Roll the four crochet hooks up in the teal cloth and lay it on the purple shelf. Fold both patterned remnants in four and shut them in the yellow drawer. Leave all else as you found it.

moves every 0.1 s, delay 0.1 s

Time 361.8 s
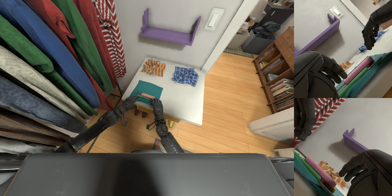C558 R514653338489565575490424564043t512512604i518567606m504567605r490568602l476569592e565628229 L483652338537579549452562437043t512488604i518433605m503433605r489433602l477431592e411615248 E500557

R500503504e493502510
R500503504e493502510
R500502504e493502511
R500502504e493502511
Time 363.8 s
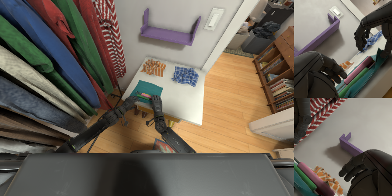C558 R513651344489559580491419558043t512511604i518567606m504567605r490568602l476569592e574628241 L483652338537579549452562437043t512488604i518433605m503433605r489433602l477431592e411615248 E500557

R502500499
R502499499499500501500e492501503
R503498499498500500500e494501504
R503497499497500500500e495501504
R504496500497500500500
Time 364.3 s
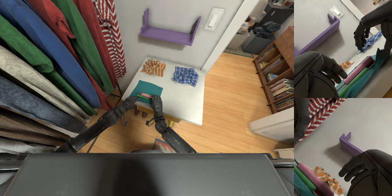C558 R513650344488560579491420559043t512511604i518567606m504567605r490568602l476569592e575628242 L483652338537579549452562437043t512488604i518433605m503433605r489433602l477431592e411615248 E500557

R504497501497500500500
R504498502497500500500
R504499502497500499500
R503501502497500499500
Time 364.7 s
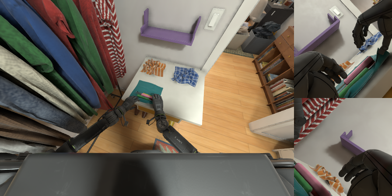C558 R514649345488563577491422562043t512511604i518567606m504567605r490568602l476569592e576628242 L483652338537579549452562437043t512488604i518433605m503433605r489433602l477431592e411615248 E500557

R502503502497500500500
R502504502497500500500
R502504502497500500500
R502504501
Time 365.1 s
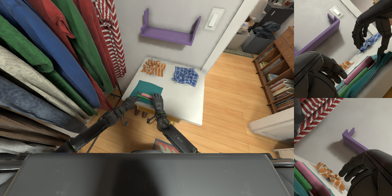C558 R514649346489566574490425565043t512511604i518567606m504567605r490568602l476569592e575628242 L483652338537579549452562437043t512488604i518433605m503433605r489433602l477431592e411615248 E500557

R502505501498500500500
hold
R502504500
hold
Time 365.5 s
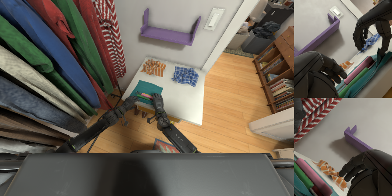C558 R515650346489568573490427567043t512511604i518567606m504567605r490568602l476569592e575628242 L483652338537579549452562437043t512488604i518433605m503433605r489433602l477431592e411615248 E500557

hold
hold
R501502499499501500500t500503500i500497500m500497500r500497500l500498500
R501503499498502499500t500505500i500495500m500495500r500495500l500496500
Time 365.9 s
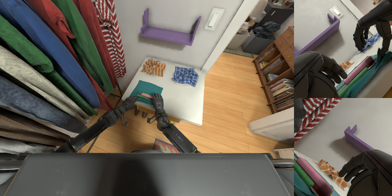C558 R515650346489568572490427567043t512511604i518567606m504567605r490568602l476569592e575628242 L483652338537579549452562437043t512488604i518433605m503433605r489433602l477431592e411615248 E500557

R501504498496503499500t500505500i500495500m500495500r500495500l500496500
R501504498495504500500t500505500i500494500m500495500r500494500l500496500e487502506
R502505498495504500500t500504500i500494500m500495500r500494500l500496500e489501508
R502505498495504500500t500504500i500494500m500495500r500494500l500495500e491501510
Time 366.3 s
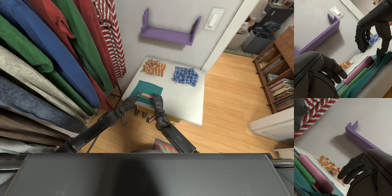C558 R515651346492571570492430571031t512517604i518560606m504561605r490561603l476564592e574628242 L483652338537579549452562437043t512488604i518433605m503433605r489433602l477431592e411615248 E500557

R502505498494504499500t500504500i500494500m500495500r500494500l500495500e490501510
R502504497493504499500t500504500i500494500m500495500r500494500l501495500e491501511
R501504497493504500500t500504500i500494500m500495500r500494500l501494500e491501511
R502504498494503500500t500505500i500494500m500495500r500494500l500495500e490501511
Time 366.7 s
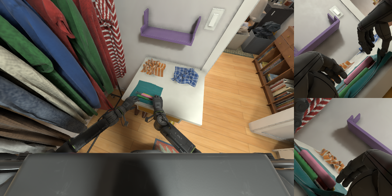C558 R515653345496576565495435576020t513521605i518553606m504554605r490554603l477558592e574628244 L483652338537579549452562437043t512488604i518433605m503433605r489433602l477431592e411615248 E500557

R501505498494503500500t500505500i500493500m500495500r500494500l500495500e488502509
R501505497493503500500t500505500i500493500m500494500r500494499l500495500
R501504496493503500500t500505500i500493499m500494500r500494499l500494500
R501504496494503500500t500505500i500493498m500494500r500494500l500494500
